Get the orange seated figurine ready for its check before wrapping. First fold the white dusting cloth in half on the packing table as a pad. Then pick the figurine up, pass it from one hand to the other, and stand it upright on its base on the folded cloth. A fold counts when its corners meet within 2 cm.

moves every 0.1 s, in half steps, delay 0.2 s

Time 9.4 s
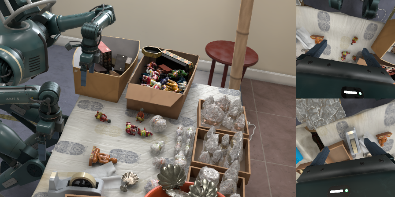C532 R447730530500600499515501599110e373687530 L465725642500600501516499599110e474679716

hold
R495506506500496500500 L501500510
R490514517500488500495e490510499 L503502524
R480526536500474500500e477498504 L509506551
R466538555500458500496e463484510 L514508580
R463548566500446500500 L516510598
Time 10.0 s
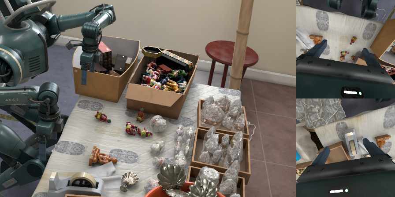C532 R446733532500600499509501600105e372689529 L465725645500600501516499599110e474680718

R468550571500440500495 L515510604
R479548570502436500500 L515510606
R489542567502436500496 L515510606
R503538563502436500500 L515510602
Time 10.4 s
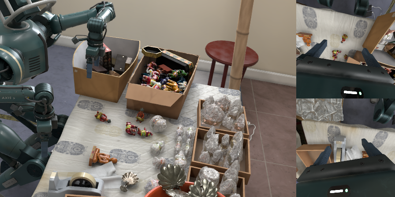C532 R439743546500600499469501595096e366686531 L469727666500600500516500599110e473684738

R516536558500434500496 L515510602e452520593
R527534549500436500500 L513508584
R538534544500436500495 L510506559
R548536539502436500500e584648507 L505504533
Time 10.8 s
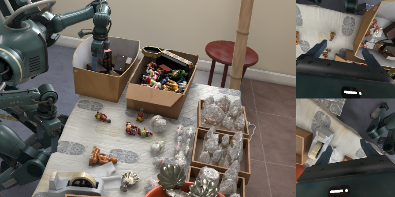C532 R441751559500600499429501570088e371695528 L472729688500600500516500599110e465689759

R557534534500438500496e581594515
R565538531500436500500e579560518
R574542524500434500495e576542520
R579546516500436498500e568538523
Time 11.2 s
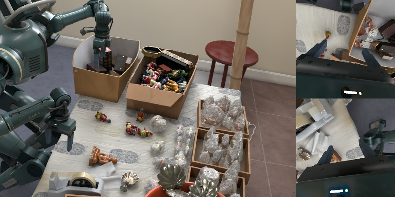C532 R451758567500600500405500530079e387722529 L473730694500600500516500599110e460691766

R583550511500438498497e567538529
R584554507500442498500
R580556502500446498500 L502500500
R564548499500458498500
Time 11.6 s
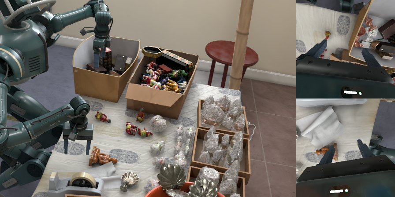C532 R469768570499600500401499483071e403731534 L473730694500600501516499599110e460691766

R545534497498472498500 L500500500
R524518497498486498500
R510508497500494498500
R502502498
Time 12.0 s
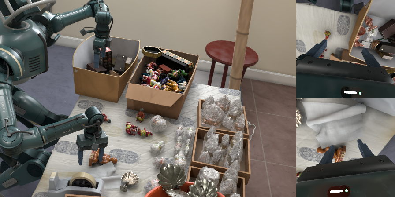C532 R481777570500600500410500457071e413736540 L473730694500600501516499599110e460691766

hold
hold
R500512500
R500528500
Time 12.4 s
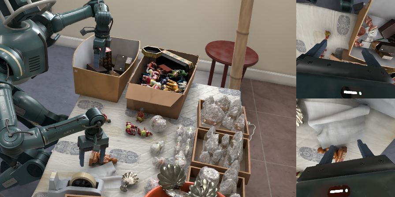C532 R481777570500600500410500456071e414736540 L473730694500600501516499599110e460691766

R502540502
R502546502
R500540500
R500528500
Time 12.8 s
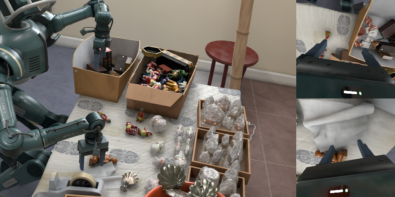C532 R482783570500600500410500456071e413738541 L473730694500600501516499599110e460691766

R500514500
R500510500500500500497
R500510500500500500496
hold
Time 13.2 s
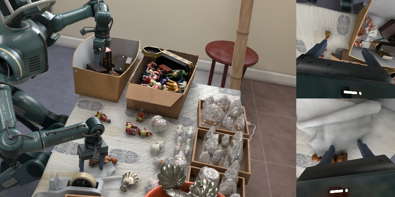C532 R482788570500600500410500456071e413740541 L473730694500600501516499599110e460691766

hold
hold
R484508500502510500500
R466508500502520500500
R447506503500530500503
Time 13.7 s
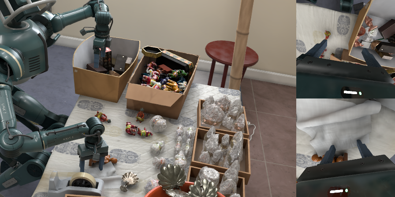C532 R482788570500600500410500457067e413740542 L473730694500600501516499599110e460691766

R437506503500536500500
R431506503502538500500
R429504505502538502500
R429504505502536502500
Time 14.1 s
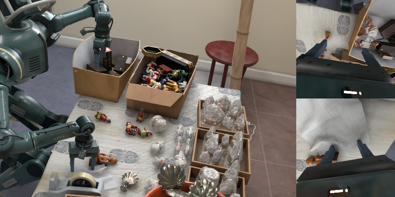C532 R471788570501600499403501477070e405739538 L473730694500600501516499599110e460691766

R431504509502534500500
R439504522502532500500
R452504539502530502500
R472504553500524502500
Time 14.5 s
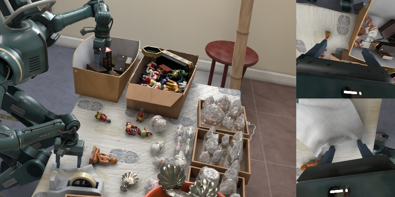C532 R457788572501600500400501502070e394735533 L473730694500600501516499599110e460691766

R489504567500516500500
R500504578
R505502585
R507502589
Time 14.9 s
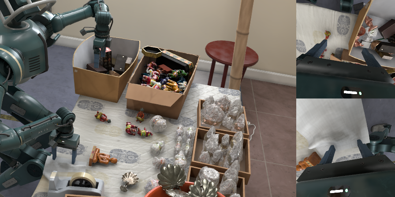C532 R453788583500600499401501517070e394738535 L473730694500600501516499599110e460691766

R507502587
R507502587e564528545
R507502587e572510540
R507502587e574500540
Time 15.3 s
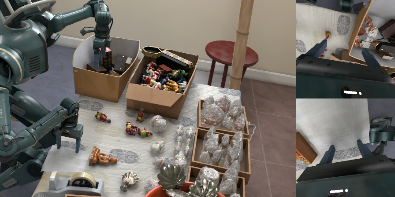C532 R454788601500600500402500517070e405748544 L473730694500600501516499599110e460691766

R507502587e574494544
R507502585e572490546
R507502583e567494553
R509502585502498500500e566492557
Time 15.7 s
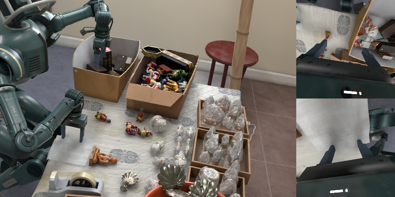C532 R456788619500600499402501517070e421749553 L473730694500600501516499599110e460691766

R513502584502496500500e562492563
R524502579500492500500
R533502572500488500500
R535502554502488500500
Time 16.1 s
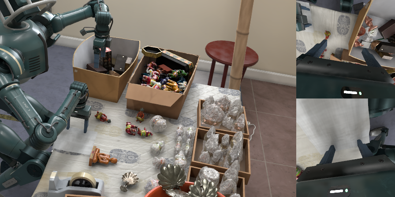C532 R459788637500600500401500515070e435747565 L473730694500600501516499599110e460691766

R528500537502490500500
R518486516e521476512
R514470499500498500490e521462494
R537470472500502500483e510464477
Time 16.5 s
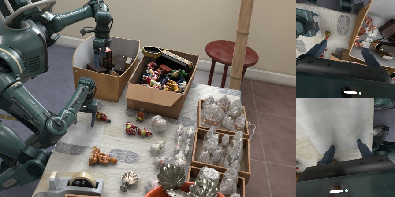C532 R465788647500600500400500508070e443747576 L473730694500600501516499599110e460691766

R564480448500504500471e502470466
R579490434500506500500
R581494436500506500482
R564496450500506500500
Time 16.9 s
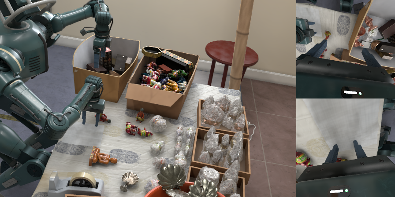C532 R474783640500600500400500509043e445739573 L473730694500600501516499599110e460691766

R542498466
R520498482
R507500495500500498500
hold
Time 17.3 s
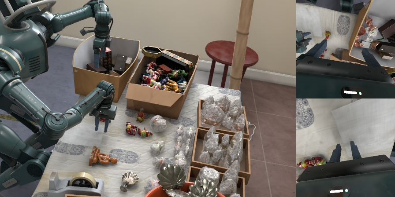C532 R486782630499600500401499513030e445736569 L473730694500600501516499599110e460691766

hold
R500500500
hold
R500504502500498500500
R501512508500494500500
R503522512500490500500
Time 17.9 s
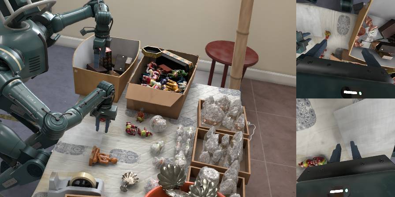C532 R486782630500600500401500513030e445736568 L473730694500600501516499599110e460691766

R505526513500490500500
R503524510500492500500
R501520506
R498512502500498500493
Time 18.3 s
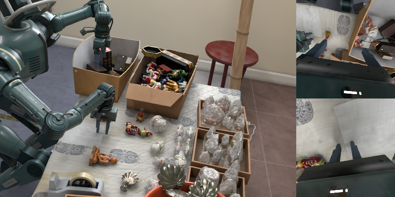C532 R487785632500600500400500507030e445737570 L473730694500600501516499599110e460691766

R494506499
R490504499500500500486
R490504499
R492504499500502500494
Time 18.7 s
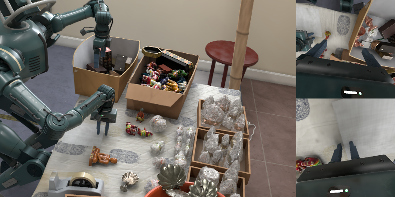C532 R487788633500600500400500504023e445738571 L473730694500600501516499599110e460691766

R490504499
R492504499500500500495
hold
hold
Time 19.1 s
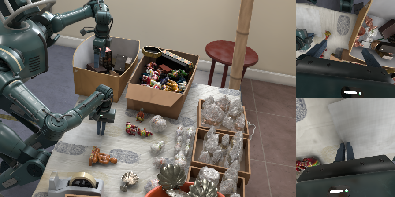C532 R485788633500600500400500505007e444738570 L473730694500600501516499599110e460691766

hold
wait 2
R492492499501500506500
R484480500503500510500
R474468501504500519500
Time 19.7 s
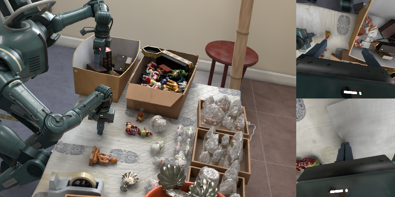C532 R484788633500600500400500505002e444738570 L473730694500600501516499599110e460691766

R462466502505500527500
R451472503507500529500
R443480502507500527500e497490488
R439488502504500519500e496482479
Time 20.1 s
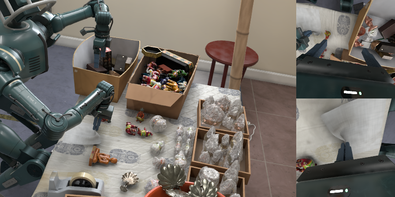C532 R477782633485599504401485504002e445737570 L473730694500600501516499599110e460691766

R439494502503500510500e490490477
R443500502502500502500
R449502503500500498500
R455502503499500494500
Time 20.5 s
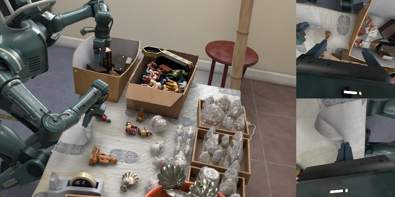C532 R465779634474596507404474504002e443735566 L473730694500600501516499599110e460691766

R460502502499500490500
R466506500499500486500
R474510501498500482500
R482512502496500479500
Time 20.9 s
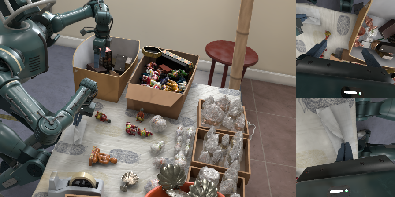C532 R455780634480598506402480504002e440737562 L473730694500600501516499599110e460691766

R488512501497500476500
R494512499497502472500
R498512500495502467500
R500512500494500463500
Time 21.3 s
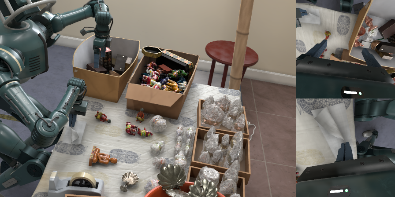C532 R452783634497600504400497504002e438738560 L473730694500600501516499599110e460691766

R498510502494500463500
R498508502495500467500
R500506500497500476500
R500504500
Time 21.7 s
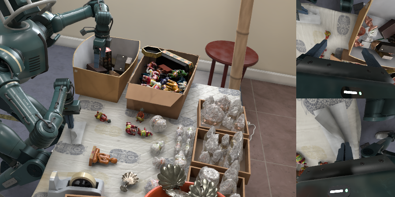C532 R452785635523597500403523505002e437740560 L473730694500600501516499599110e460691766

R500502500500500496500
hold
hold
hold
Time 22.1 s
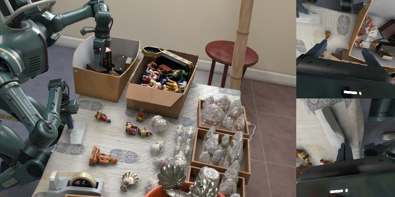C532 R452786634531595499405531505002e436741561 L473730694500600501516499599110e460691766

hold
hold
hold
hold
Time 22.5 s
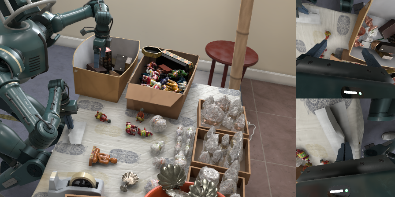C532 R452786634531595499405531505002e436741561 L473730694500600501516499599110e460691766

hold
hold
R500500500500500500524
hold
hold
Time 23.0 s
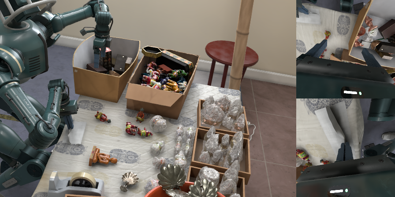C532 R452786634531595499405531505002e436741561 L473730694500600501516499599110e460691766

hold
hold
hold
R500496500
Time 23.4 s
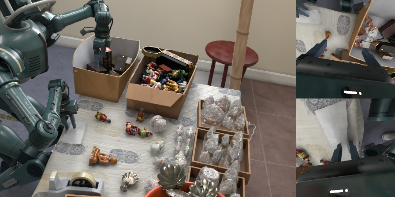C532 R452786634531595499405531505026e436741561 L473730694500600501516499599110e460691766

R500484500
R500468500
R500462500
R500462500
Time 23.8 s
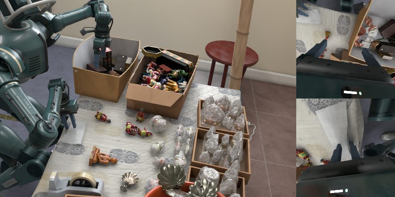C532 R452784634531595499405531505026e436741561 L473730694500600501516499599110e460691766

R500476500
R500492500
hold
hold
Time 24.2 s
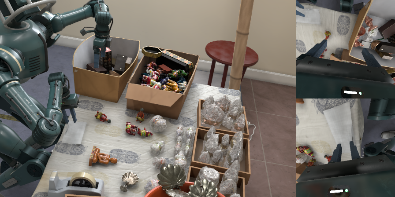C532 R452777634531595499405531505026e439738561 L473730694500600501516499599110e460691766

R507498491502510502506
R516494478506522505523
R528490459509538509500
R540488446513552511528
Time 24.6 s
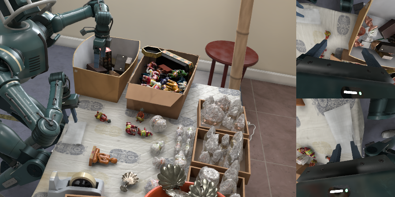C532 R453777633530595498405530510035e438738561 L473730694500600501516499599110e460691766

R545488438515560512500
R547488435515564514525
R547488435513564513500
R549490433511566513523
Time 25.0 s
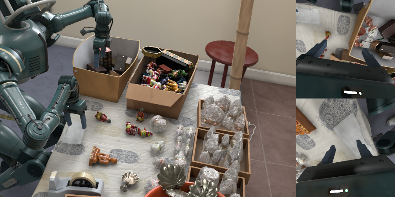C532 R461774621521598498414520547071e432736553 L473730694500600501516499599110e460691766

R547494433509566513500
R547496435507566513513
R547496435507566513500e491486487
R547496435505564513505
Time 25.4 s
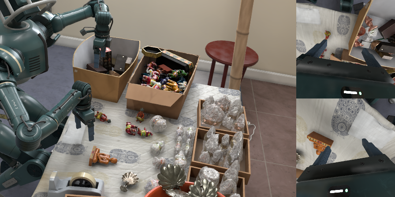C532 R471772607510599499446507584102e426734547 L473730694500600501516499599110e460691766

R545496436503562512500
R542498442501558512500
R533498453499546510500
R521498470499530506500
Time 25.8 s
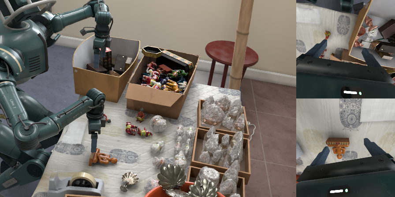C532 R480771594500600500490500599109e425732545 L473730694500600501516499599110e460691766

R510500485500514502500
hold
hold
R500500500500500500500
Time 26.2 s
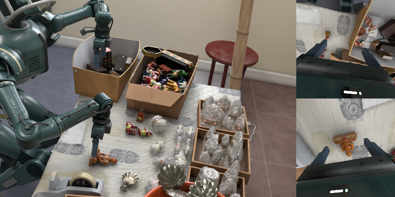C532 R484771588496600500509500600109e426731546 L473730694500600501516499599110e460691766

R500502500
R500510500
R498522500
R498540498
R496552496
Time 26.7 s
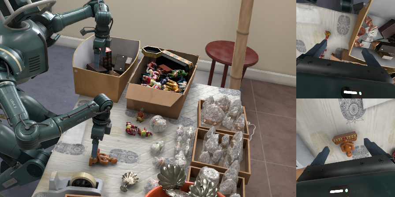C532 R484773588496600500509500600109e426732546 L473730694500600501516499599110e460691766

R496552496
R498542498
R498532500
R498522500500500500460
